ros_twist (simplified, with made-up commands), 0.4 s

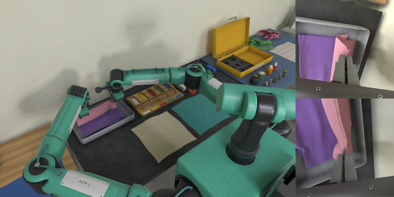R 768 56 945, 38 1 -93, 93 1 38, 2. L 765 251 945, 38 -1 -93, 93 1 38, 2. Base. Camera -89 434 1748, 61 -44 -65, -59 -81 0

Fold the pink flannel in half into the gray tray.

right_twist: {linear: {x: -0.059, y: -0.003, z: -0.050}, angular: {x: 0.00, y: 0.00, z: 0.00}}
right_gripper: {position: 0.000}
left_twist: {linear: {x: -0.057, y: -0.002, z: -0.051}, angular: {x: 0.00, y: 0.00, z: 0.00}}
left_gripper: {position: 0.000}
cmd_vel: {linear: {x: 0.000, y: 0.000}, angular: {z: 0.000}}
